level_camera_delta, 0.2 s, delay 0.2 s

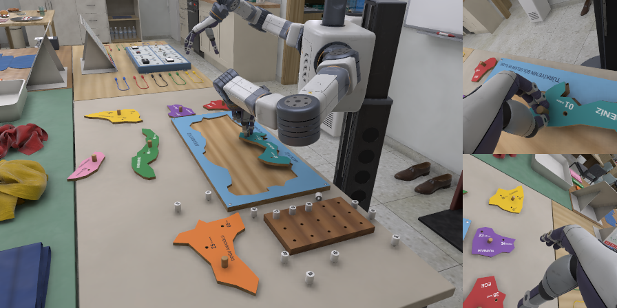R -115 319 1533, 0 100 0, -100 0 -2, 96, tips 15 -12 123, 21 106 124, 4 106 125, -13 107 122, -28 104 102. L 60 506 1151, 10 99 -2, -29 1 -96, 5, tips 14 -36 124, 24 -56 124, 5 -56 125, -10 -43 56, -22 -42 51. Base. Camera 549, 1 46 89, 100 -1 0

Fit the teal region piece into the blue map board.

R500500500 L501504501500496501495t502485495i498508497m500506497r500500500l500500500 B500500500
